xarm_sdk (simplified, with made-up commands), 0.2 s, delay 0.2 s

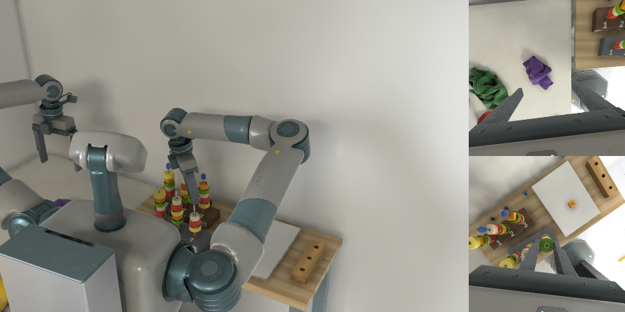R 507 43 186, 12 -13 -99, -73 -68 0, 35. L 446 495 229, 0 0 -100, 0 -100 0, 128. Base. Camera -693 -616 1090, 80 35 -49, 40 -91 1
right.set_servo_cartesian([507.0, 43.5, 185.9, -180.0, -9.9, -47.3])
right.set_gripper_position(234)
left.set_servo_cartesian([446.2, 495.0, 229.0, 179.9, 0.1, 0.0])
left.set_gripper_position(850)
base.move(0.0, 0.0, 0.0)

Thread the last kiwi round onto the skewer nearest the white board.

right.set_servo_cartesian([506.8, 43.7, 138.7, -179.9, -9.9, -47.3])
right.set_gripper_position(221)
left.set_servo_cartesian([446.4, 494.8, 229.0, 179.9, 0.2, 0.0])
base.move(0.0, 0.1, 0.0)
